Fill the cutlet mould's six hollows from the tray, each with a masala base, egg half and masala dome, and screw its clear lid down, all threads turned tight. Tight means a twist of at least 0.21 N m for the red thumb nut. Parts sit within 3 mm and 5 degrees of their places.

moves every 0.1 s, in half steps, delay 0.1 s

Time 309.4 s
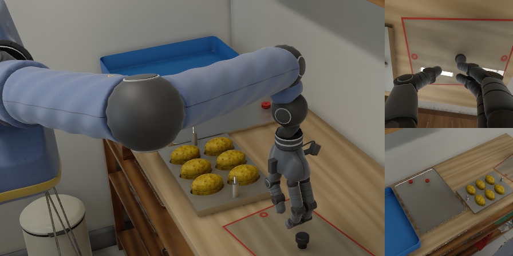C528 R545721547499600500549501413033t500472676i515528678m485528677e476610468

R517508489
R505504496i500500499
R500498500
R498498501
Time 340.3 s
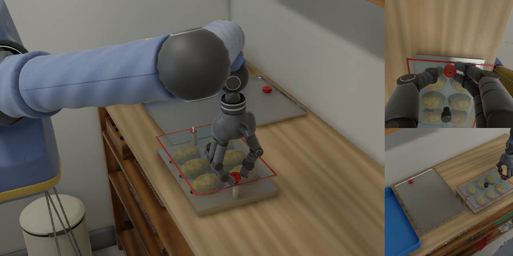C528 R515719592500600500402500481022t500477676i515521677m485521678e495601492

R499496503502592499500e495506493
R499496503502592499500
R499496503500592500500
R499496503500594500500e500510496
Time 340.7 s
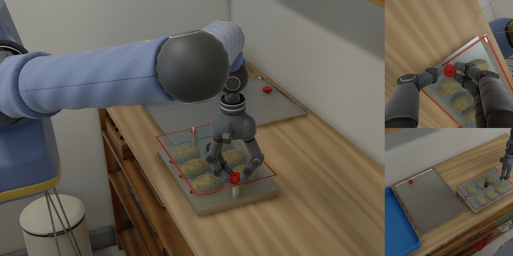C528 R515719592500600500412500548022t500477676i515521678m485521678e495602491

R499498503500594500500
R499496503500592500500e499510492
R498496501500592500500
R499498503499592498500e499508492
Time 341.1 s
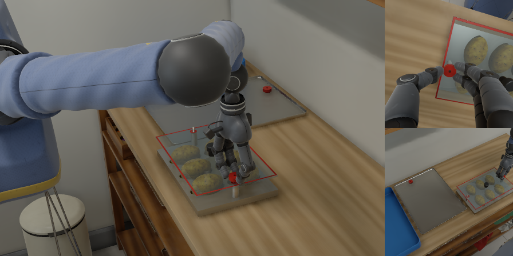C528 R514719591500600500465500594022t500477676i515521677m485520678e495604490

R499496503501594497500e496504495
R499496503502594499500
R499496503500592500500e500508496
R499496503500592500500
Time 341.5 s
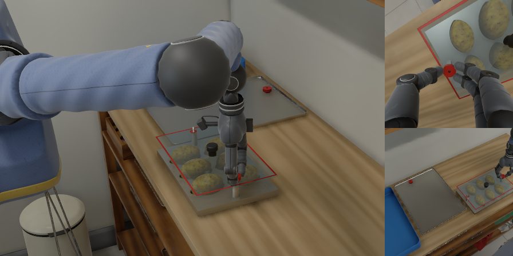C528 R514719592500600500534500594022t500476676i515521677m485520678e495604490

R499498503502592499500e497508493
R499496503502594499500
R499496503500590500500e500508494
R499498503500572500500
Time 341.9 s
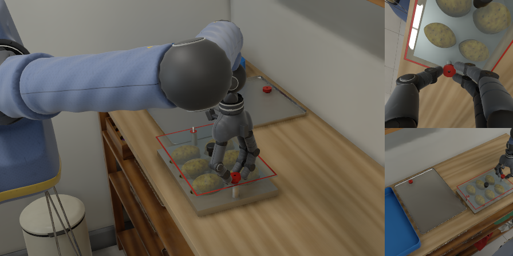C528 R514719592500600500586500550022t500476676i515520677m485519678e495605490

R499496503500548500500
R498496501500524500500
R498496501502508499500
hold
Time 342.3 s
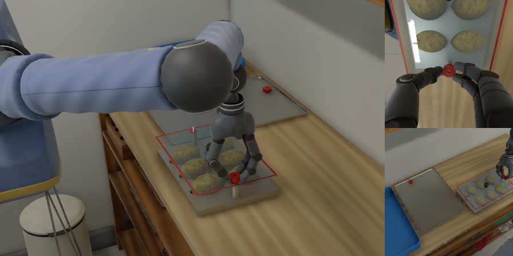C528 R514719592500600500596500529022t500476676i515520677m485519678e495606490

hold
Rt500505498i500497499m500496498
R499496503499496498500t500501500i500499500m500499500
R499496503499482498500t500499500i500501500m500501500e498496501
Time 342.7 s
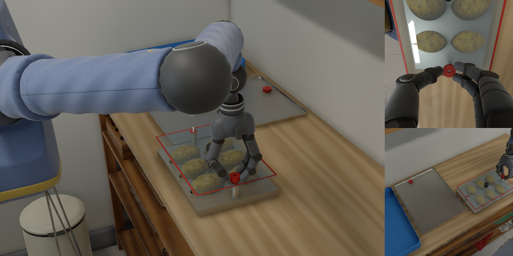C528 R514719592500600500595500530022t500475676i515520677m485519678e495606490

R498496501500464500500t500498500i500503500m500503500
R498498501498440501500t500497500i500504500m500504500
R497498499497418499500t500496500i500505500m500505500e499500496
R497498499499408498500
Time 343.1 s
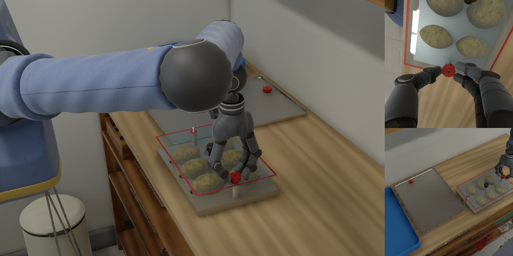C528 R514719592500600500574500567029t500472677i515524677m485523678e495605490

R498496501500408500500t500499500m500505500e495498493
R498498501500408500500i500502500
R499498503499406498500e497498499
R498498501497408499500
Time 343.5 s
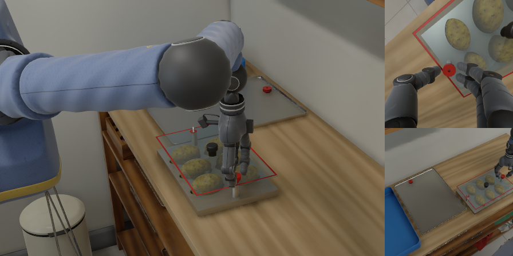C528 R514719592500600500512499599034t500470677i515527678m485528678e495604490

R500496500498408501500e499500498
R500496500500408500500i500501501
R498496501499408498500e497498497
R498498501499408498500
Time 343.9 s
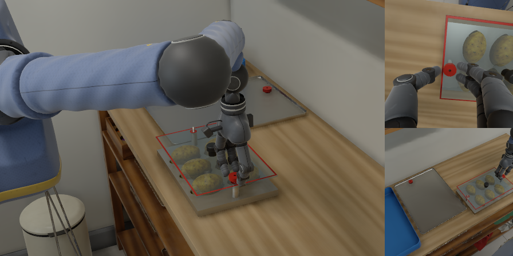C528 R515719591500600500445500584035t500470677i515528678m485528678e495603490

R499496503500408500500e496494501
R499498503500408500500
R500496504499408498500
R497498503499408498500e499500498
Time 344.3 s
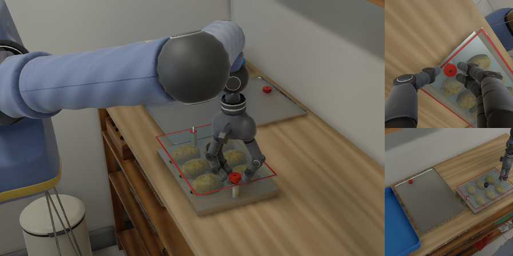C528 R515719592500600500404500529035t500470677i515528678m485528678e495602491

R497498503497408499500
R497496503497408499500e500496500
R497496503500406500500
R497496503500406500500e497498497
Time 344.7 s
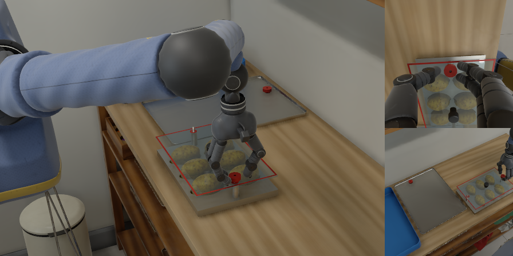C528 R515719592500600500405500468035t500470677i515528678m485528678e495601492

R496498501500404500500
R497496503499404498500e497496499
R496498501499404498500
R496496501499402498500e497496499
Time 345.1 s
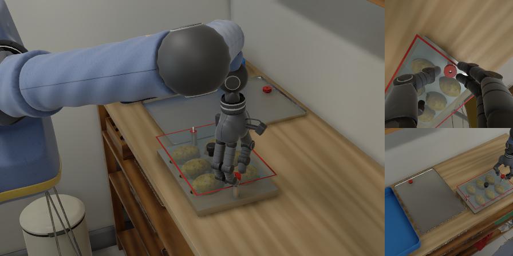C528 R515719593500600500459500409035t500470677i515528678m485528678e495599492

R496498501500404500500
R496498501500404500500e497500497
R496498501500404500500
R496496501499406498500e497498497
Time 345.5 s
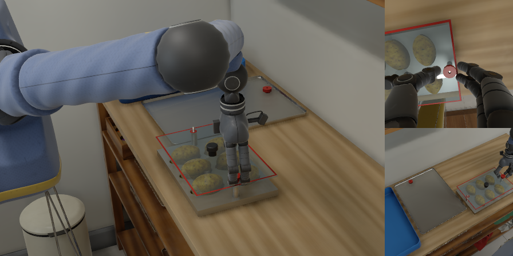C528 R515719593500600501531501405035t500470677i515528678m485528678e494598492

R496496500499406498500
R496496500497406499500e497496499
R496498500498408501500
R496496501500422500500
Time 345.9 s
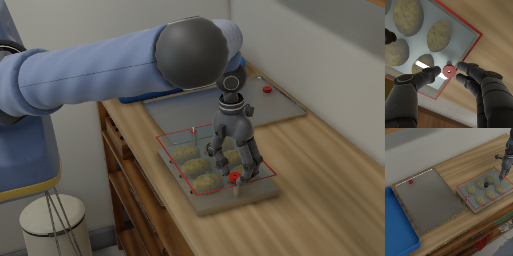C528 R514719592500600500586500448035t500470677i515528678m485528678e494597493

R498496501500446500500e498502494
R498498501500470500500
R498498501500488500500
hold
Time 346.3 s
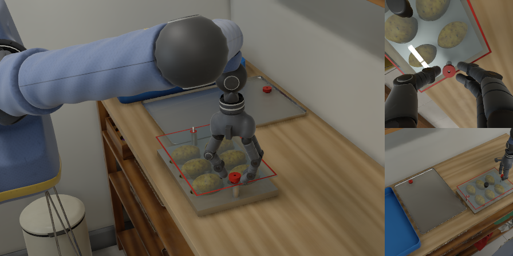C528 R514719592500600500596500473035t500470677i515528678m485528678e494596493

hold
Rt500501500i500498500m500499500
Rt500506500i500494500m500495500
hold
Rt500506500i500494500m500495500
Rt500501500i500495500m500495500
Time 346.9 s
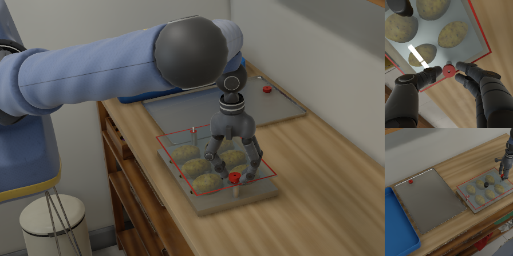C528 R514719592500600500596500473027t500474677i515523678m485524678e494596493

Rm500495500
Rt500504498i500498499m500498499
Rt500509497i500496498m500497498
Rt500512496i500494497m500495498
R497496503499510498500
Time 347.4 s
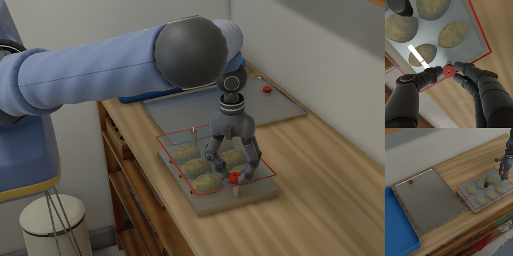C528 R514719592500600500596500473022t500476677i515519678m485521678e494596493

R499496503499526498500i500494498m500494498
R500496504500550500500e499502498
R500496504500574500500
R500496504500588500500e502510493
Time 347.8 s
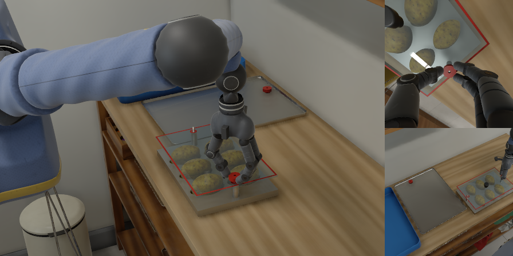C528 R514719592500600500581500441021t500477676i515519678m485521678e494597493

R501496504502594499500e499510492
R501496502502594499500
R501496502500594500500e500510494
R501496504500594500500
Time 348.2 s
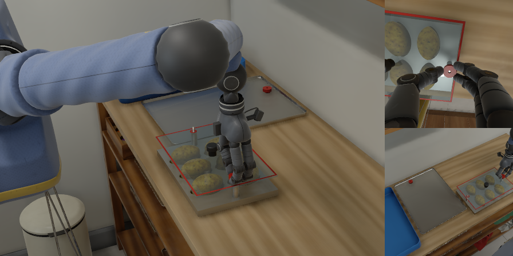C528 R514719592500600500523500403021t500477676i515519678m485521678e495598493

R501496504500594500500e500508494
R501496502502594499500
R501496502502594499500e497508493
R501496502502596499500
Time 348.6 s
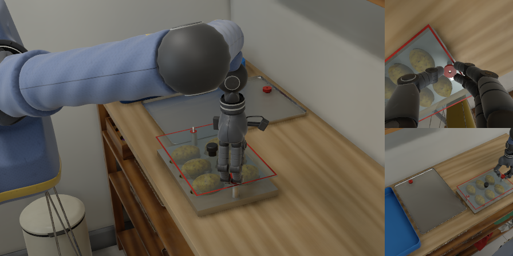C528 R515719592500600500454500411021t500478676i515520678m485522678e495599492

R501496502500596500500
R498496501500596500500e500510494
R499496503500594500500
R499496503502594499500e497508493
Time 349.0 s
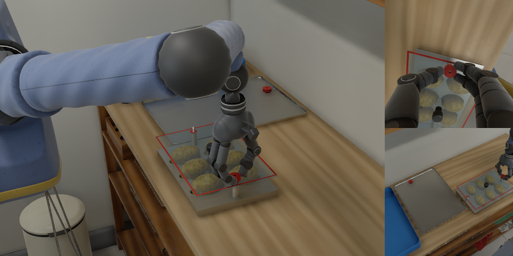C528 R515719592500600500407500463021t500478676i515520678m485522678e495601492

R498496501502594499500
R498496501502594499500e496512491
R499496503500592500500
R497496503500594500500e499506498
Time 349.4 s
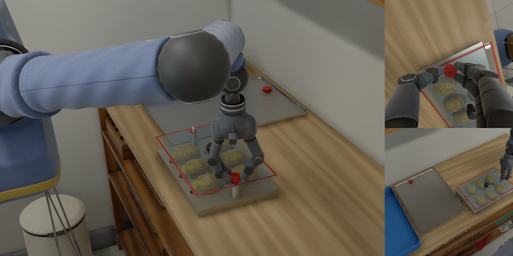C528 R515719592500600500405500532020t500478676i515520678m485522678e495602491

R497496503500594500500
R497496503502592499500e497510493
R499496503502592499500
R499496503502594499500e497510493
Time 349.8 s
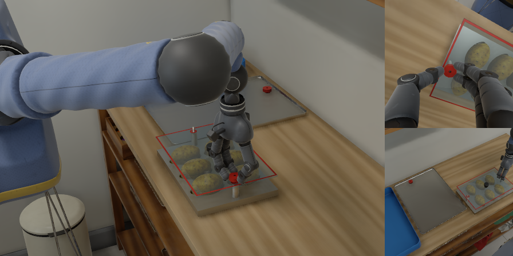C528 R514719591500600500449500586020t500478676i515520678m485522678e495603490

R498496505500594500500
R498496505500594500500e500510496
R500496504500594500500e499504496
R499496503502594499500
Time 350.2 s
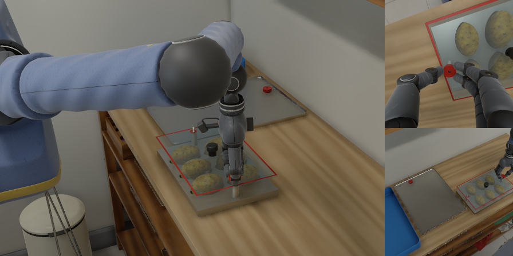C528 R514719592500600500516500599020t500477676i515519678m485521677e495604491

R499496503502594499500
R499496503500594500500e500508496
R500496504500594500500
R500496504500590500500e499504498
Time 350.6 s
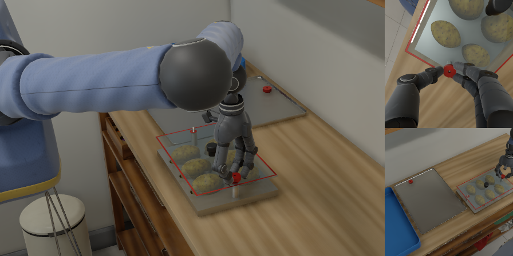C528 R514719592500600500576500565020t500477676i515519678m485520677e496605490

R499496503502574499500
R499496503502550499500
R499496503500526500500
hold
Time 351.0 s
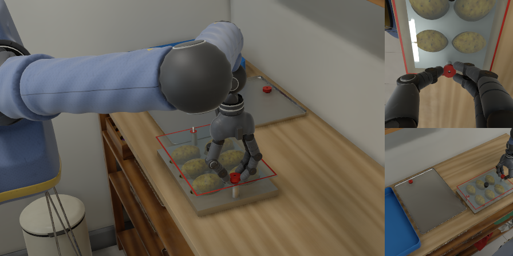C528 R514720592500600500596500530020t500477676i515519678m485520677e495606490

hold
Rt500508498i500496499m500495499
R499496503499496498500t500503499i500498499m500498499
R499496503499482498500t500499500i500501500m500501500
R499496503500464500500t500498500i500502500m500502500e497502493
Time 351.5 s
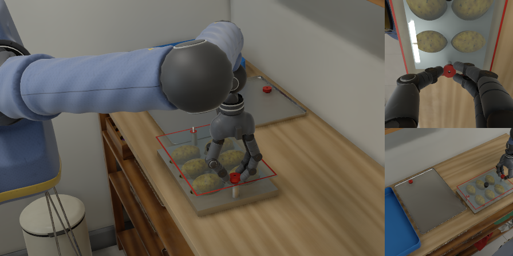C528 R514719592500600500595500532021t500476677i515519678m485521677e496606490

R500496500500438500500t500497500i500503500m500504500
R500496500499418498500t500496500i500505500m500505500e495498493
R497498499499410498500t500496499i500507500m500505500
R498498501500408500500e496498495
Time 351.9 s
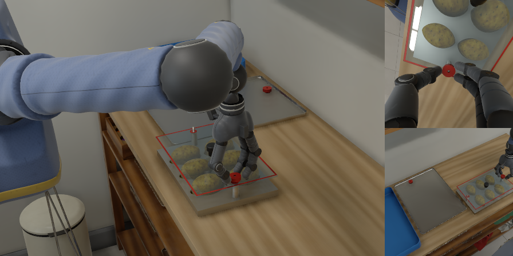C528 R514719592501600500568500574030t500471677i515523678m485525678e495605490

R498498501500408500500t500499500
R498496501499408498500t500501500e496500495
R498496501497408499500
R501496502498408501500t500501500e500498500
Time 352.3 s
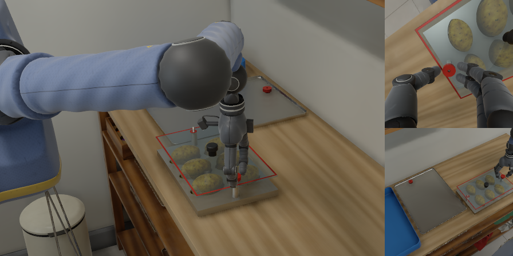C528 R514719592500600500504500600035t500470676i515527678m485527678e495604490

R501498502500406500500
R498498501499406498500e496498495
R498498501499408498500
R499496503500408500500e497498499
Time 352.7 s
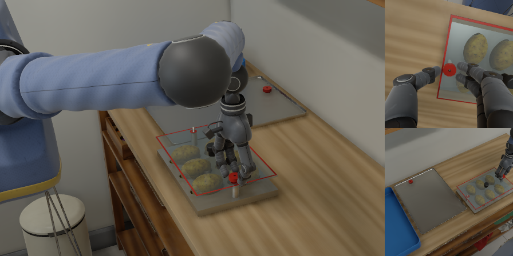C528 R515720592500600500445500584034t500471676i515527678m485527678e495603490

R499496503498408501500
R497496503499408498500e498496501
R497498503499408498500
R497498503499408498500e497498499
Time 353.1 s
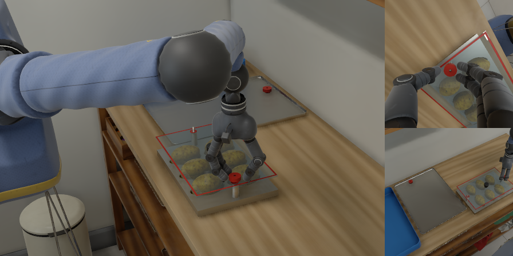C528 R515719592500600500404500528034t500471676i515527678m485527678e495602491

R499498503500408500500
R499496503500408500500
R497496503499406498500e498494501
R494496502499402498500
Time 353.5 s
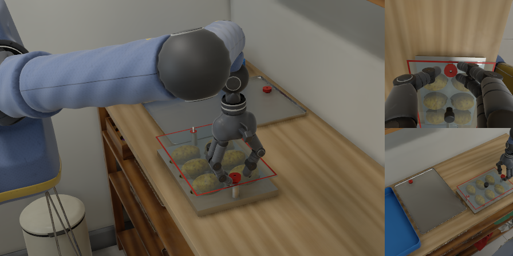C528 R515719592500600501412500452034t500471676i515527678m485527678e495600492

R494496502497402499500
R496498501498404501500e500498500
R499498503500404500500
R496496501500402500500e496498495
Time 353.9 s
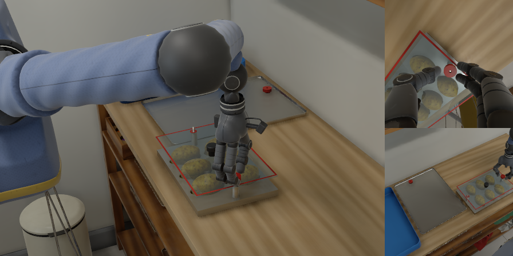C528 R515719593500600500467500405034t500471676i515527678m485527678e495599493

R494498502499404498500
R496496501499404498500e497496497
R496496501500404500500
R496496501500408500500e496498495
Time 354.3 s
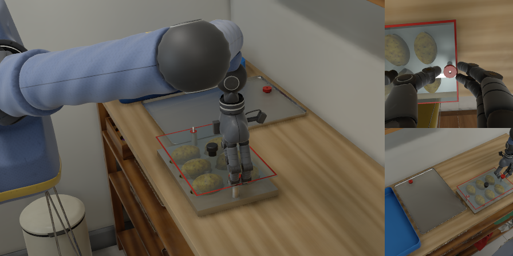C528 R515719593500600500540500408034t500471676i515527678m485527678e494597493

R496498500499408498500
R497498499499408498500e496500495
R497498499498422501500
R496496501498444501500
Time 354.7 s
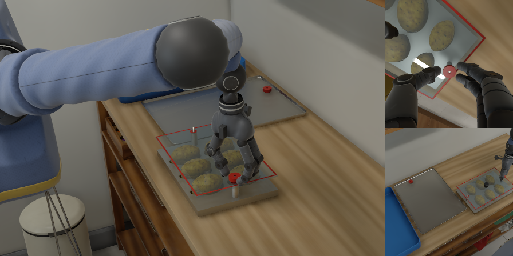C528 R514719592500600500589500454034t500471676i515527678m485527678e494596493

R496496501500468500500
hold
R498498501
hold
